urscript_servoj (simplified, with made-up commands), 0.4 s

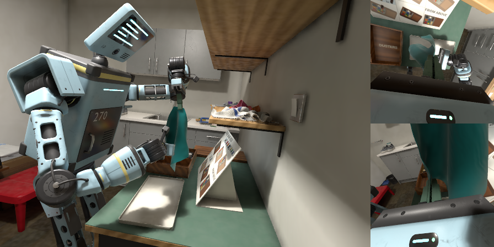R joints 41 26 -42 110 -84 53 -55, 378 42 999, -6 98 -20, 100 7 1, 2. L joints 109 30 -65 112 -87 98 84, 425 70 1189, 20 -23 -95, 0 -97 24, 2. Torso joints 485. Base. Camera 613 -847 1259, -17 97 -15, 98 18 9
right: servoj([0.7144, 0.4454, -0.7364, 1.9282, -1.4677, 0.9275, -0.9632])
right: rq_move(251)
left: servoj([1.9081, 0.5219, -1.1421, 1.9462, -1.5103, 1.7180, 1.4627])
left: rq_move(250)
set_torso([0.485])
set_base([0.000, 0.000, 0.0000])

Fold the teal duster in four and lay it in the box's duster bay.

right: servoj([0.8346, 0.6006, -0.7514, 2.0727, -1.6001, 1.0286, -0.7180])
right: rq_move(255)
left: servoj([1.8990, 0.5191, -1.1889, 2.0061, -1.5543, 1.7020, 1.7334])
left: rq_move(253)
set_base([0.000, 0.000, -0.0002])
